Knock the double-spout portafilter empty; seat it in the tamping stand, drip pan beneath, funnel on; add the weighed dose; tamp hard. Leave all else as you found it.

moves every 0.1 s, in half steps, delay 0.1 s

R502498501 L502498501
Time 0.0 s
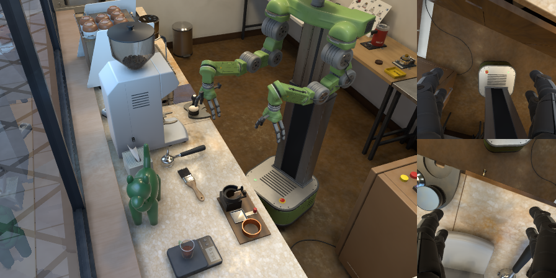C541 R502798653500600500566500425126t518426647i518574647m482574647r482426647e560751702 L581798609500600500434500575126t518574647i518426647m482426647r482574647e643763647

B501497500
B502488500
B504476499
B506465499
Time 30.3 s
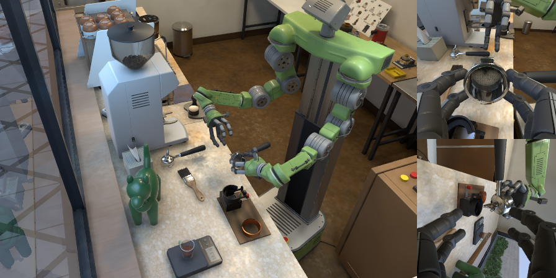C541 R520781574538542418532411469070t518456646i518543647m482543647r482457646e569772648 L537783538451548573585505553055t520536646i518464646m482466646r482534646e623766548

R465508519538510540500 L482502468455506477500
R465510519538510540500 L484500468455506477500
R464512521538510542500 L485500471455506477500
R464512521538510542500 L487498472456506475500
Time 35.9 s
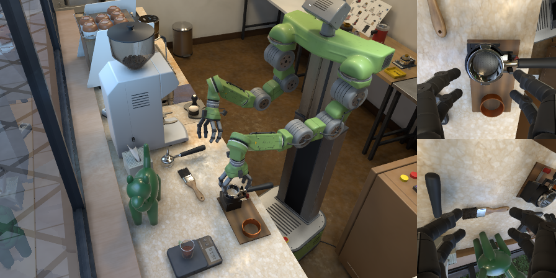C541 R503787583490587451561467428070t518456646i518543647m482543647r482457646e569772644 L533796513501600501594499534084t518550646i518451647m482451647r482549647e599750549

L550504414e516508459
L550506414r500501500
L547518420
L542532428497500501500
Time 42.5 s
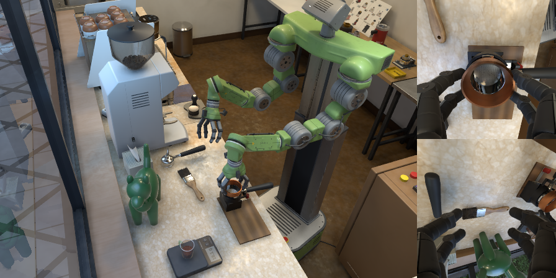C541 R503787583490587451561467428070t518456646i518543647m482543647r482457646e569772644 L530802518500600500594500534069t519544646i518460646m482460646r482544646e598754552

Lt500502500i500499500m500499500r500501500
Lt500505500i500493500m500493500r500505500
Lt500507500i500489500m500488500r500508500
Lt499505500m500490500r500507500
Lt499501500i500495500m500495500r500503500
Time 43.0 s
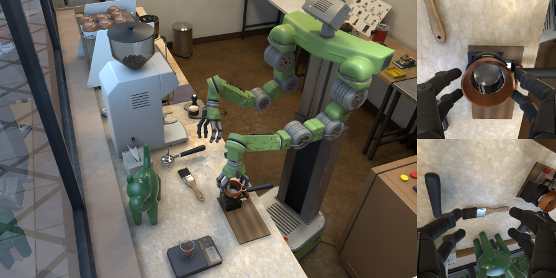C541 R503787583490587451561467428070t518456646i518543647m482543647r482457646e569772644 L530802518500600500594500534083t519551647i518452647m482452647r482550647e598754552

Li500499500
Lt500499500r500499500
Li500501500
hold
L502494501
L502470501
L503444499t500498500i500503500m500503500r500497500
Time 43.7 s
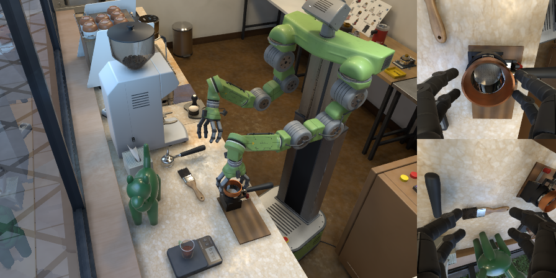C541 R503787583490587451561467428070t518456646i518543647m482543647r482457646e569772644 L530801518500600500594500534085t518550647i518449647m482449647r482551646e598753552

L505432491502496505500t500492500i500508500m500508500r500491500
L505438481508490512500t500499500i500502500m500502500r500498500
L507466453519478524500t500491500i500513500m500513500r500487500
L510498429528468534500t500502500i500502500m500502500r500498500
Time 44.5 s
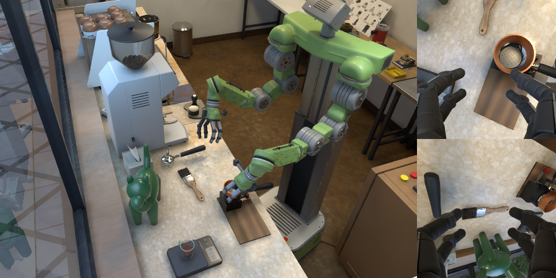C541 R503787582490587452561467428070t518456646i518543647m482543647r482457646e569772644 L531790498461590519573517566067t518542647i518460647m482459647r482540647e608751539

L515514431529460543500t500486498i500521496m500521496r500479496
L515514431526460544500t500498500i500500499m500501500r500499500
L517516434526460544500i500496500m500496500r500504500
L518516436526458544500
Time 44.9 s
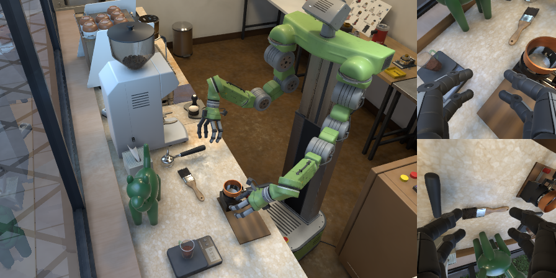C541 R504787583490587451561467428070t518456646i518543647m482543647r482457646e569772644 L533793482429568520543519588050t518535646i518469645m482469646r482531646e619759533

L519516439524456543500
L518516441525458541500
L517516444525458541500
L515514448522458538500
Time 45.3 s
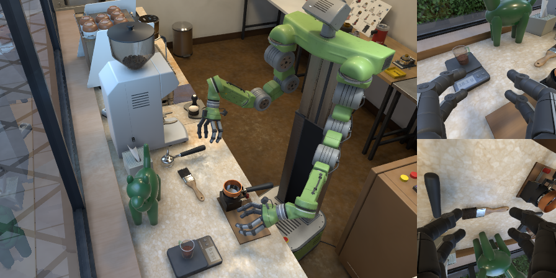C541 R504787582490587452561467428070t518456646i518543647m482543647r482457646e569772644 L536795467408540505509509599061t518538647i518461646m482461646r482539646e628769533

L511510470512472524500
hold
L499500502501498503500
hold
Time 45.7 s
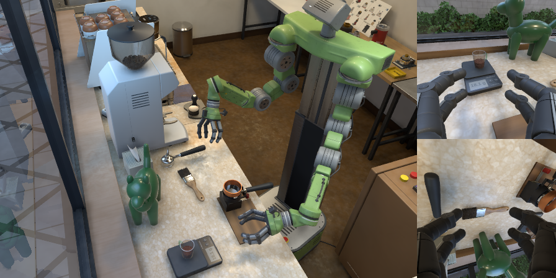C541 R504787582490587452561467428070t518456646i518543647m482543647r482457646e569772644 L538796461404526492492500600062t518539647i518461646m482461646r482539646e631774536

hold
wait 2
L500498504
L500498506
hold
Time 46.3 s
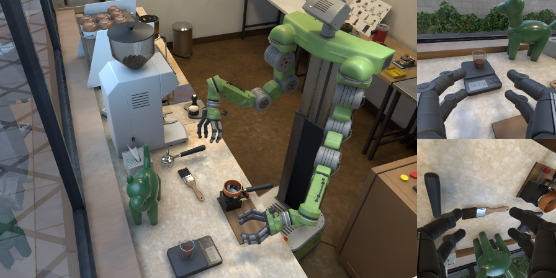C541 R504787582490587452561467428070t518456646i518543647m482543647r482457646e569772644 L537797461404526492491500600062t518539647i518461646m482461646r482539646e631774536

hold
hold
B501503498
B505512490
B510524479
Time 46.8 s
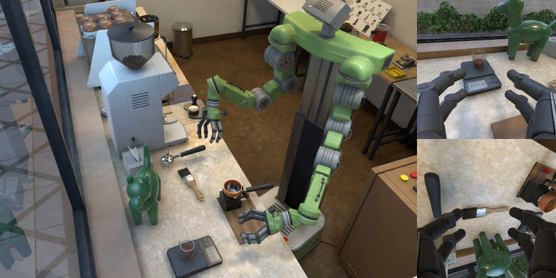C541 R504787583490587451561467428070t518456646i518543647m482543647r482457646e569772643 L537797462404526492492500600062t518539647i518461646m482461646r482539646e631774536

L503502493500500500500 B515535469
B519545462
B523552456
B525554453
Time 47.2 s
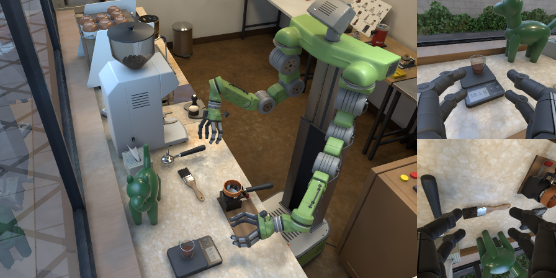C541 R504787580486587452554467423070t518456646i518543647m482543647r482457646e575772634 L527796456403526500500500600062t518539647i518461646m482461646r482539646e627774521

B524553453
B522550456
B520544461
B516536468
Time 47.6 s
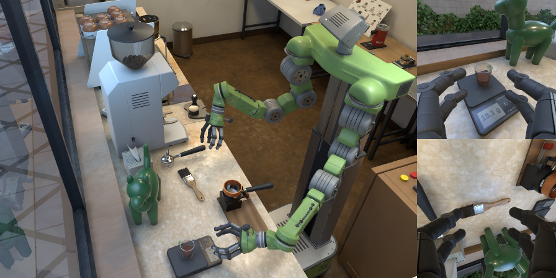C541 R505787572479587455543467416070t518456646i518543647m482543647r482457646e582772618 L510797447404526514514500599062t518539647i518461646m482461646r482539646e618774499

B511525478
B505513489
hold
hold
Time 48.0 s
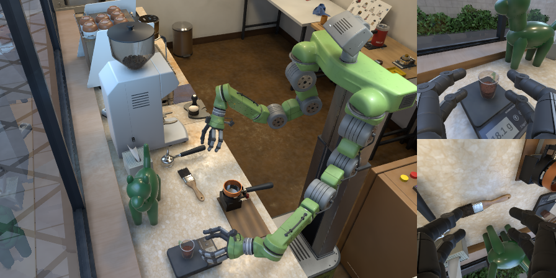C541 R505787569476587457537467413070t518456646i518543647m482543647r482457646e585772609 L501797443406526521521500598062t518539647i518461646m482461646r482539646e613774488

hold
hold
hold
hold
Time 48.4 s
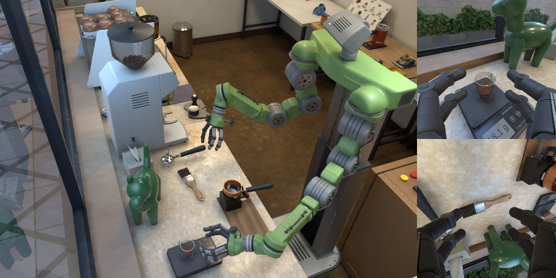C541 R505787571476587456537467413070t518456646i518543647m482543647r482457646e585772610 L501796446406526521521500598062t518539647i518461646m482461646r482539646e613774488

hold
hold
hold
R501500513500500500500t500501500i500499500m500499500 L500502504
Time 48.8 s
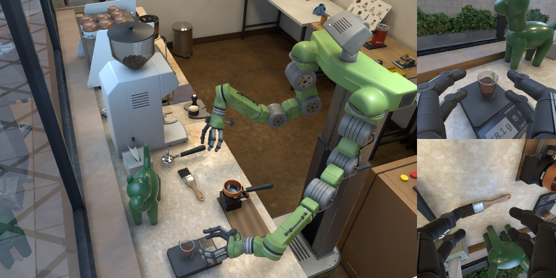C541 R505787570476587457537467413070t518456646i518543647m482543647r482457646e585772609 L501797444406526521521500598062t518539647i518461646m482461646r482539646e613774488

R493502547505500498500t500506500i500494500m500494500r500506500 L493534506
R485504584510500497500t500512500i500488500m500488500r500512500 L484568509
R482506604511500498500t500512500i500488500m500488500r500512500 L474578512
R482506609514500497500t500512500i500488500m500488500r500512500 L467566513t500497500i500503500m500503500r500497500
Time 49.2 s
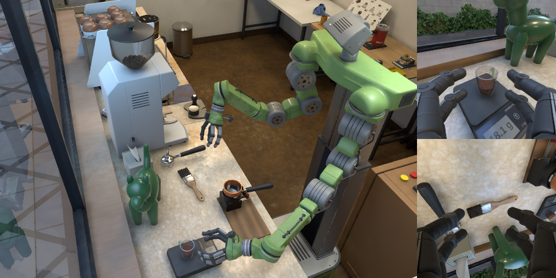C541 R503788583477589461536470412056t518464647i518536647m482536647r482464647e584770612 L498807446406526521522500598062t518539647i518461646m482461646r482539646e610776487

R482504609514500497500t500503499i500496499m500496499r500504499 L458544514t500495500i500505500m500505500r500495500
R483504607514502497500t500508498i500488497m500488497r500512497 L451522516t500495500
R483504607514502497500t500502500i500497500m500497500r500503500 L459510512t500495500i500505500m500505500r500495500
R485504608514500497500t500505499i500493499m500493499r500506499 L471506508t500495500i500505500m500505500r500495500
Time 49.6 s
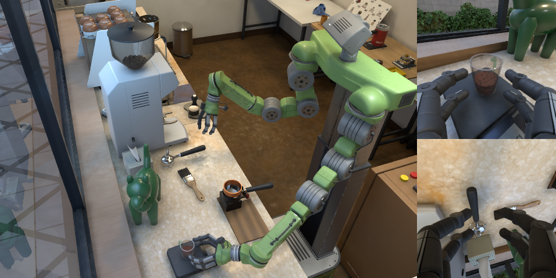C541 R499789603479593468536477409040t518472646i518527646m482528646r482472646e580767616 L490815448406526521522500598054t518534647i518465646m482465646r482535646e603774484

R486506606514500497500t500499501i500502501m500502501r500498501 L488502504t500495500i500505500m500505500
R483506607516500497500i500502501m500502501r500499501e470482527 Lt500495500i500505500m500505500r500496500
R484504605515502499500e474474529 Lt500501500i500499500m500505500r500495500e496496499
R484504605513502499500r500499501e471480532 L502498501t500501500m500505500
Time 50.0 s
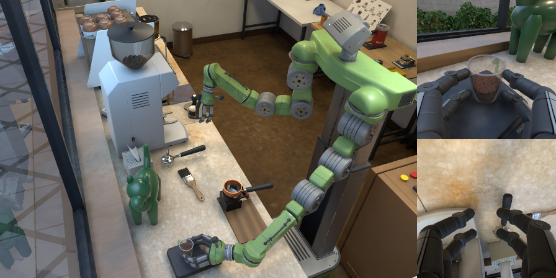C541 R495791627482596478535485408034t518474646i518524646m482524646r482475646e574763622 L486816449406526521521500598047t518530647i518468647m482470646r482531646e600772483

R484504605514500497500e463490535 Lm500505500r500496500
R481504606516500497500e462494539 L502498501m500505500r500496500
R481506606516502497500 Lt500499499i500501500m500501500r500500501
R484504605515502499500 Lt500492498i500510498m500509498r500491498
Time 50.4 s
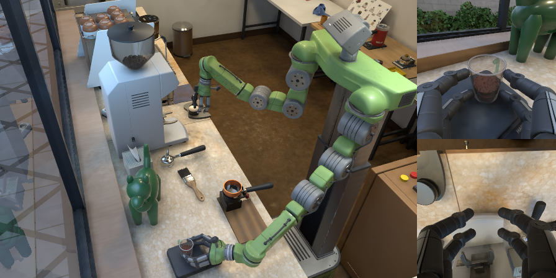C541 R491792651484598487535493407036t518474646i518526647m482526647r482474647e567760631 L485816449406526521521500598049t518532647i518467647m482473647r482527646e600773483

R484504605515500499500 Lt500486496i500519495m500517494r500483494
R484504605516500497500 Lt500482495i500525493m500524491r500476491
R482504604514500497500 Lt500482495m500524491r500477492
R482504604515500499500 Lm500523492
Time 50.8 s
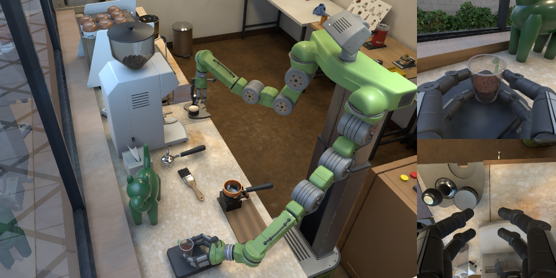C541 R487794674487599497535501406036t518474646i518526647m482526647r482474647e559758641 L486816449406526521521500598044t518530646i518469646m482475646r482525646e600773484

R482504604515502499500
R485504597515502499500 Lm500523492
R491500558
hold
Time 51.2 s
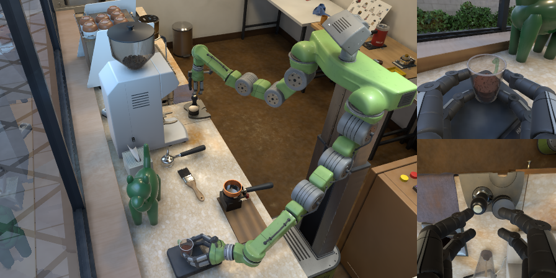C541 R483796699489599506534510407036t518474646i518526647m482526647r482474647e551753653 L485816449406526521521500598044t518529646i518470646m482475646r482524646e600773483

R501496498
hold
hold
hold
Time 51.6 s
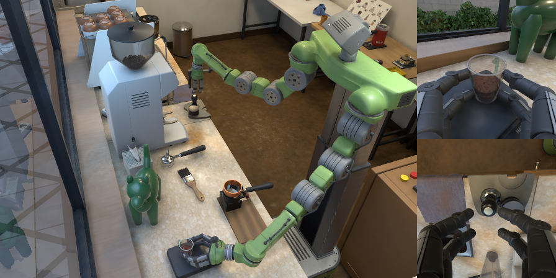C541 R483795700489599507534511407036t518474646i518526647m482526647r482474647e551753652 L485816449406526521521500598044t518529646i518470646m482475646r482524646e600773483

R501500498
L504496500
hold
hold
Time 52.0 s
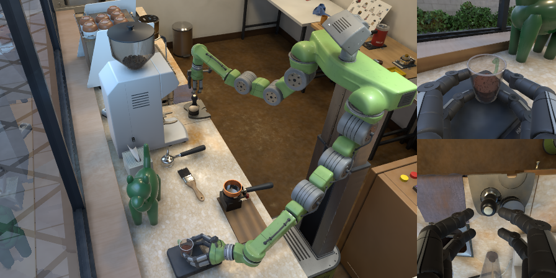C541 R482796700489599508534511407036t518474646i518526647m482526647r482474647e551753652 L485816449406526521521500598044t518529646i518470646m482475646r482524646e600773484

L503498499
hold
L506478502498502499500
L510442508496504500500
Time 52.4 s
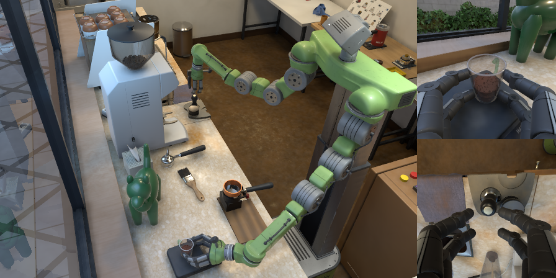C541 R482796700489599508534511407036t518474646i518526647m482526647r482474647e551753652 L485816449406526521521500598044t518529646i518470646m482475646r482524646e600773483

L524426528489512502500
Re498502499 L543438557480526503500e534504530
L556456577471536504500
L562470585466540504500
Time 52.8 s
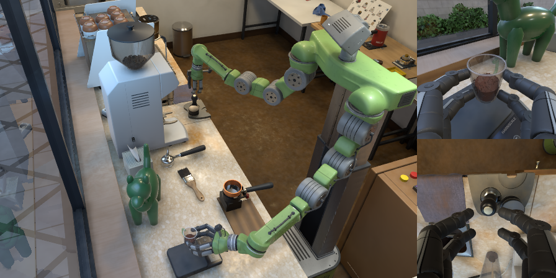C541 R482796700489599508534511407036t518474646i518526647m482526647r482474647e551753652 L490804456408528527531509595044t518529646i518470646m482475646r482524646e606774489

L564480591464542504500
L565482593464542506500
L565482593464544506500
L565480593464544504500
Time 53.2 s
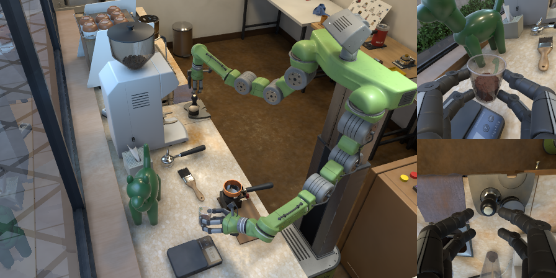C541 R482796700489599508534511407036t518474646i518526647m482526647r482474647e551753652 L504798476418535544555534576044t518529646i518470646m482475646r482524646e615778497

L565480593463544503500
L563480592463544503500
L552480573460534509500
L532480544457520518500
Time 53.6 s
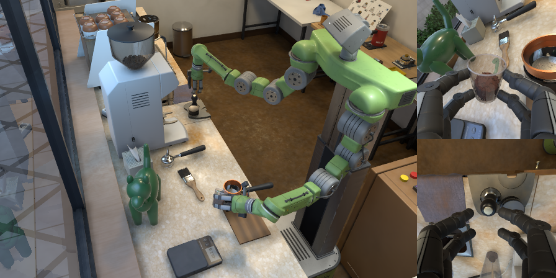C541 R483796700489599508534511407036t518474646i518526647m482526647r482474647e551753652 L518794497432548556573553543044t518529646i518470646m482475646r482524646e622779506

L517480523455510524500
L511482515454504525500
L510482514453502527500
L511484515453500527500
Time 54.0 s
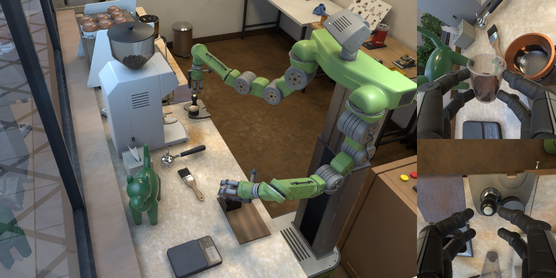C541 R482796700489599508534511407036t518474646i518526647m482526647r482474647e551753652 L523790503429555544566574515044t518529646i518470646m482475646r482524646e630781513

L511486515453500527500
L512490513454500525500
L510494512459500525500
L509498510462500522500
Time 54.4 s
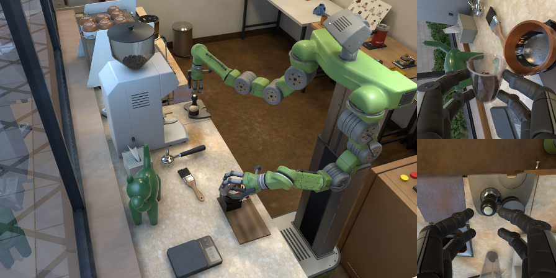C541 R483796700489599508534511407036t518474646i518526647m482526647r482474647e551753652 L524787506418552524550585485044t518529646i518470646m482475646r482524646e640785520

L509500510468500518500
L509500510473500515500
L507498509477500515500
L508498507480500514500
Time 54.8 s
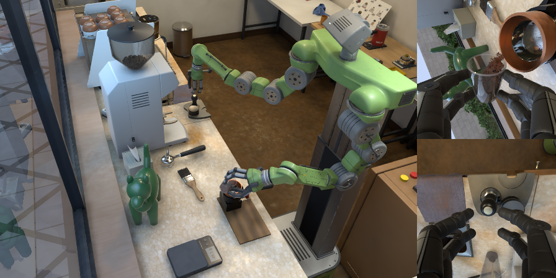C541 R482796700489599508534511407036t518474646i518526647m482526647r482474647e551753652 L525787508411543511536585461044t518529646i518470646m482475646r482524646e651788524

L508498507481500512500
L508498507481500512500
L507498509481500512500
L509500510479500511500
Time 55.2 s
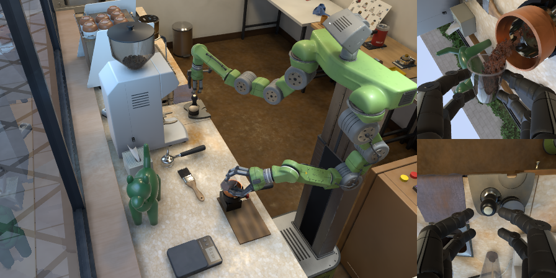C541 R482796700489599508534511407036t518474646i518526647m482526647r482474647e551753652 L526787510407537505530581450044t518529646i518470646m482475646r482524646e655789525

L510498508478500513500
L508500507480500514500
L507500509481500512500
L507500509481500512500
